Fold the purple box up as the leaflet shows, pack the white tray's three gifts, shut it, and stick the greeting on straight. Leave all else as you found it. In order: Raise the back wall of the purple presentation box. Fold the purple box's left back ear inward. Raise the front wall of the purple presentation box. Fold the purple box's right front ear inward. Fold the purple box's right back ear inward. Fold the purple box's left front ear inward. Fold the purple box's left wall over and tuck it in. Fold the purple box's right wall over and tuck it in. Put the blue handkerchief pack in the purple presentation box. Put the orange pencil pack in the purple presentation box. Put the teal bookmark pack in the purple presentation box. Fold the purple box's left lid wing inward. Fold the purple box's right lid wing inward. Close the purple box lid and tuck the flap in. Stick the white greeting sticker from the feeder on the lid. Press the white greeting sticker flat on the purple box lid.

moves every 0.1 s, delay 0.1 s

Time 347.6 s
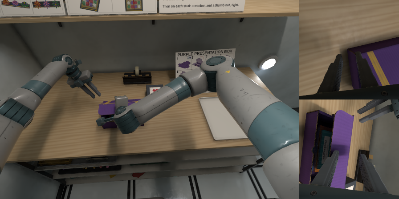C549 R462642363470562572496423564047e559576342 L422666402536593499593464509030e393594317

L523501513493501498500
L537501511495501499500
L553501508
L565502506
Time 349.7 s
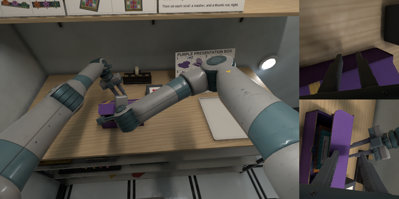C549 R462642364469562572495424564047e559575342 L460679406538592493592463511030e429593329

R499524499
R499527500e498516496
R499527504
R499526508
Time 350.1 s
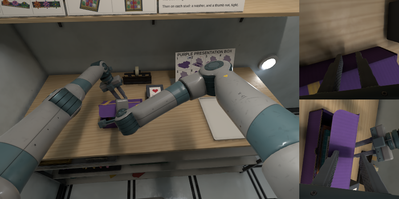C549 R461650364469562572495423564047e558580341 L460681405538592493592463511030e426597327

R499526512
R500525514
R500525513
R501526509
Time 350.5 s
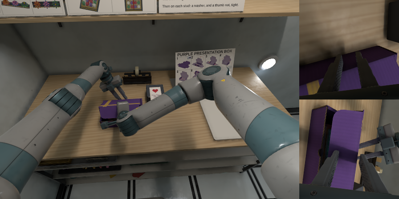C549 R461657367469562572495424564047e558584340 L460681405538592493592463511030e426597327

R502527504501500500500e498517494
R502526501e498516494
R502520499e498511496
Re499507497
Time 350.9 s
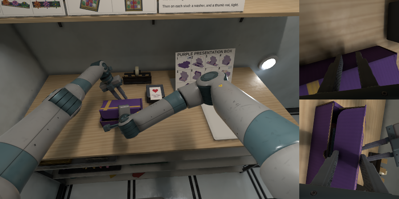C549 R461665369469562572495423564048e558589339 L460681405538592493592463511030e426597327

R501505500
hold
hold
hold
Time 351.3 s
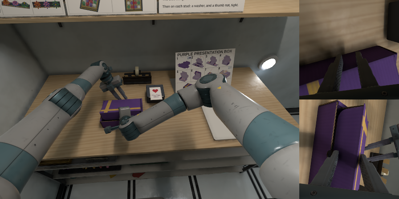C549 R461667368469562572495423564048e558590338 L460681405538592493592463511030e426597327

R502502497492500499500
R502503493484500498500
R503504491477501497500
R503504490475502495500
R502503490475503493500e493472509
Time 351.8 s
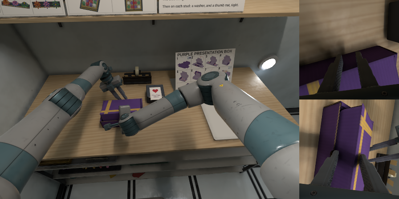C549 R462668367470573562494434575047e559586339 L460681405538592493592463511030e426597327

R502504489474504492500 L500496497
R501505490475504491500 L495487502
R501507491475504490500 L488476507
R501509491476504488500 L476462508e490474508
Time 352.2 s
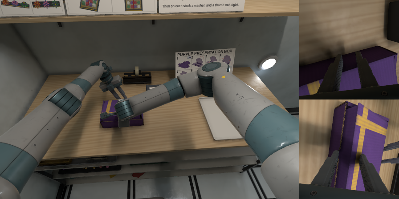C549 R462670364479589542493456590047e555578341 L459680405538592493592463511030e426595328

R502511492477504487500 L466453504
R503516492481503487500 L456448498
R502519493485503488500 L451448492501500501500
R502516494491502491500 L447454483502499501500
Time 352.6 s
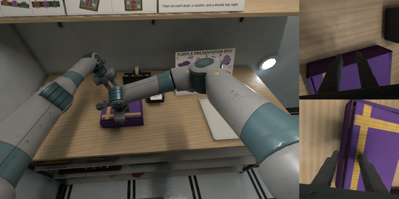C549 R463673363491597522492477597047e548577341 L451669408538592493592463511030e418591328

R502509496495501495500 L445463473503500502500
R503488498 L441474460504500503500
R504467499501500500500 L439482450505500504500e422511450
R517453504509500501500 L437487444505500505500e423508443
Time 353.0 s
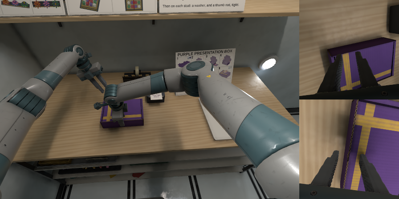C549 R463676361499599514492486599047e543578340 L434656402536593496593465510030e396592320

R534450507519500501500 L437490441506500505500e426503439
R554460512530501502500 L437491439506500505500
R568470514537501503500 L437492439506500505500
R574478516541501504500 L437492439506501505500
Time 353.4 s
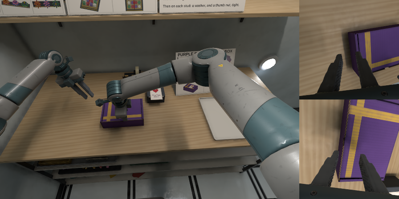C549 R471663364499596529493470595047e553568343 L414653386531595503595469508030e372594301

R576482516543500504500e552504499 L438492441506501504500
R576484518544500504500e547516495 L452494454505501503500
R575486519544500504500e548529490 L470495472503500502500
R568497526540500504500e552549482 L488497487
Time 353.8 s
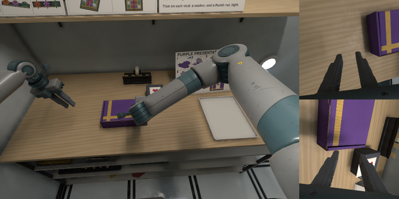C549 R494657369496573568494432573047e569568344 L395651369526596510596473506030e354590280

R558513535534501504500e553566473
R541531544525501502500e542567471
R524542548
R511537538
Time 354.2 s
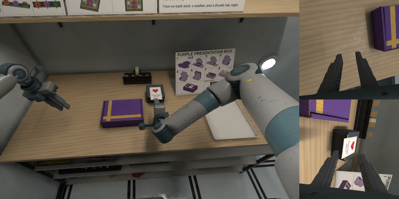C549 R512659379494543590498410543047e585584337 L391650366525596511596474505030e351589276

R504524523
hold
hold
R502501501
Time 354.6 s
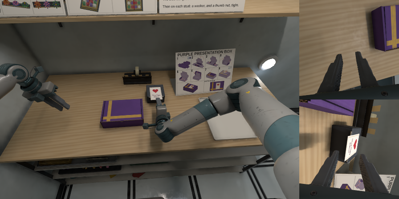C549 R515669388495537593498407537047e587593334 L391651366525596511596474506030e351589276

hold
R501501501500500500479
R500506509
R499513520 L501499499
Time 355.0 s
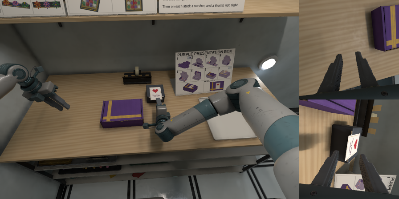C549 R515669389495537593498407537027e586593334 L391651366525596511596474505030e351589276

R499516528
R500515530
R500511528e490501502
R500506525e491499503
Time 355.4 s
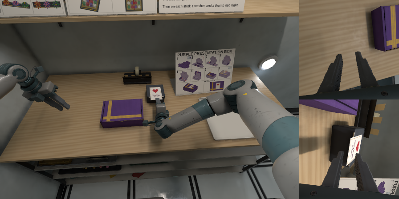C549 R515674397495537593498407537026e584595333 L391651366525596511596474505030e351589276

R500502518e493498503
Re496498502
hold
hold
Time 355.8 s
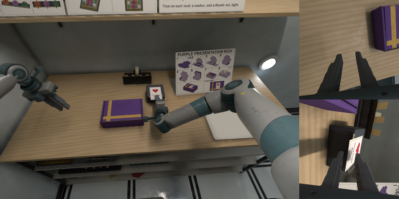C549 R514675403495537593498407537026e582594334 L391650366525596511596474505030e351589276

hold
R500500499500500500474
hold
hold
hold
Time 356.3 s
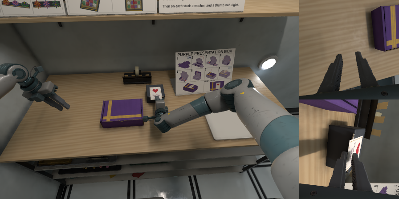C549 R514675403495537593497407537003e582594334 L391650366525596511596474505030e351589276

hold
hold
R501496500 L501499500500500500470
R501488500
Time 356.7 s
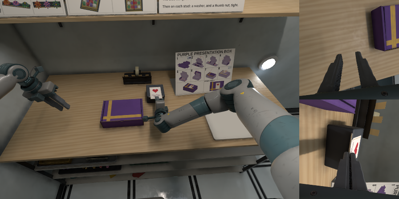C549 R514674403495536593497407536001e582594335 L391651366525596511596474505030e351589277

R501475500
R501465499e509474508
R499452497e511468509
R497445495e509465510
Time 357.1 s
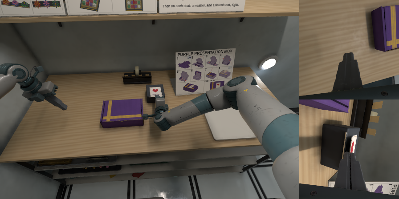C549 R514669403495537593497407537000e584590335 L391651366525596511596474505000e351589276

R489442491e504466510
R482442487e496469510
R468450479e482475511
R457459472e468486510 L503499501
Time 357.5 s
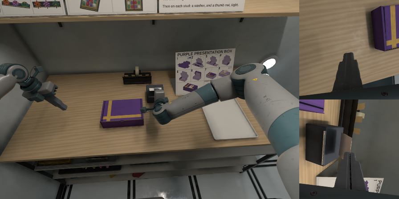C549 R510650401495538592497407538000e585577339 L391650366525596511596474505000e351589276

R447473466e455499508 L516501511500501498500
R442485463e447509505 L531502523500501495500
R440495462e441516502 L544503533500501493500
R440502462e439521498 L551503538501501493500
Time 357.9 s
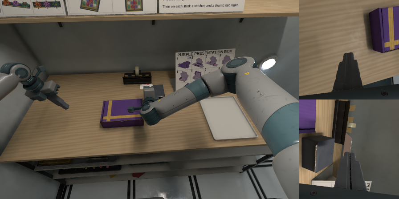C549 R497642393495538593497407537000e575577341 L394651369527596510596472505000e353591279

R442510463e439524494 L553503539501501493500
R445518464e441527490 L553503539501501492500
R451528467e447531486 L553503539501501492500
R459533472501499500500e455532484 L551503537501501492500
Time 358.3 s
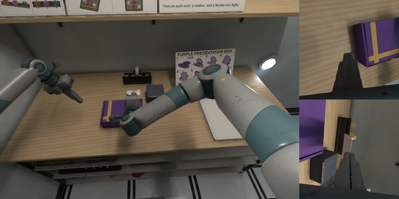C549 R476645380495538593497407537000e552586339 L412653382536593510593463504000e366596294

R473527481e470524487 L539502528
hold
R495505495
hold
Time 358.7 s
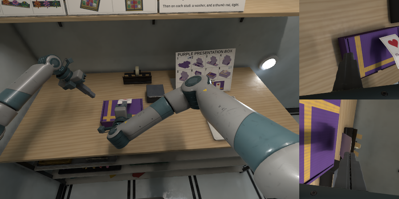C549 R468653375494537593497407537000e545592336 L423653390541590510591458503000e373597300

L502498499501500500500
hold
R501501500 L504499499
R501506499 L520503500
